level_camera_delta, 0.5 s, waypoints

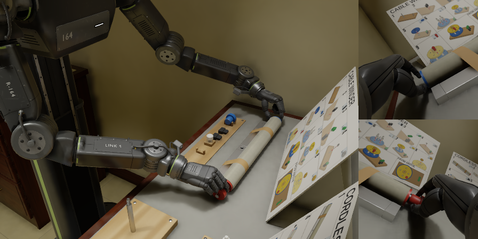R 87 613 659, 59 81 -2, 70 -52 -49, 9, tips 12 24 104, 13 54 105, 5 38 53, -9 35 47, -18 35 42. L 319 614 1007, 21 87 -45, -74 44 50, 11, tips 12 -23 104, 13 -56 105, 5 -37 62, -8 -34 56, -18 -33 50. Base. Camera 639, -2 51 86, 100 4 0

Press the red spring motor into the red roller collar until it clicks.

R506500510500500500491t504528488i506472487m500500500r500500500l500500500 L500500500500500500499t500500500i500500500m500500500r500500500l500500500 B500500500
